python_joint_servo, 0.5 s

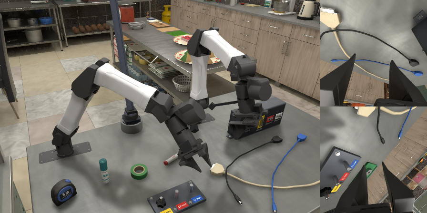R joints 48 31 80 28 106 72, 435 114 97, 62 29 -73, 30 78 56, 36. L joints -4 -6 112 56 97 24, 341 326 113, 29 15 -94, -49 87 -1, 75. Camera 942 -262 679, -79 34 -50, 39 92 0
right.servo_j([0.844, 0.546, 1.403, 0.487, 1.844, 1.264])
right.gripper.move(0.036)
left.servo_j([-0.077, -0.101, 1.948, 0.982, 1.700, 0.416])
left.gripper.move(0.075)

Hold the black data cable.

right.servo_j([0.903, 0.904, 0.918, 0.592, 1.880, 1.028])
